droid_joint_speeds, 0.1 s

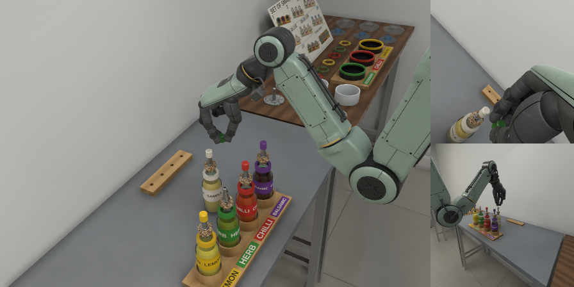R joints -7 8 132 9 -103 -11, 530 101 235, 1 -1 -100, 92 38 0, 6, tips 19 40 148, 31 62 150, 9 67 150, -13 52 67. Torso joints 762. Base. Camera -27 702 810, 56 -58 -59, -75 -66 -6

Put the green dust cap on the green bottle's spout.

[-0.40, -0.19, 0.29, 0.10, -0.12, -0.08, 1.00, 0.012, 0.003, -0.001, 0.000, 0.000, 0.000, 0.000, 0.000, 0.000, 0.000, 0.000, 0.000, 0.000, 0.000, 0.000, 0.00]
